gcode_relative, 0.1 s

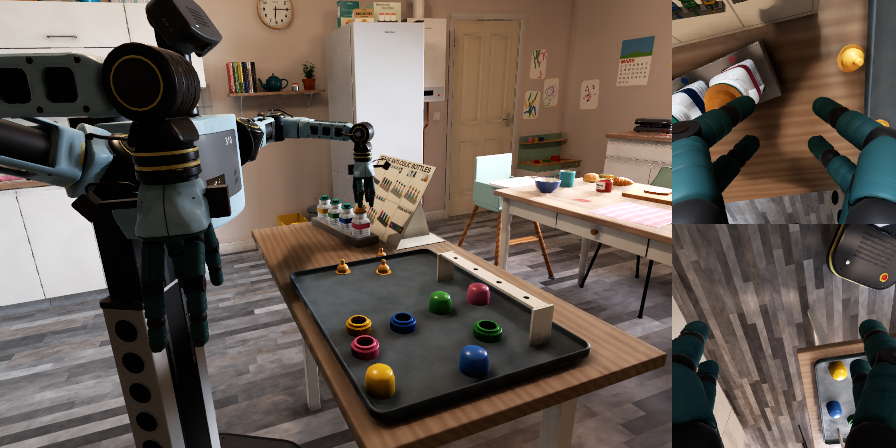R 292 -449 293, 0 0 -100, -34 94 0, 112, tips 19 -66 131, 19 66 131, -19 66 131, -19 -66 131. L 359 495 168, -1 1 -100, 31 -95 -1, 43, tips 18 29 131, 19 -30 131, -19 -29 131, -19 29 131. Base. Camera 527 -804 492, -19 94 -29, 98 19 -5

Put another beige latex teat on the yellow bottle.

T2 G91 G1 X7.2 Y-9.1 Z-10.4 A-0.3 B-0.4 C-11.0 S43.0
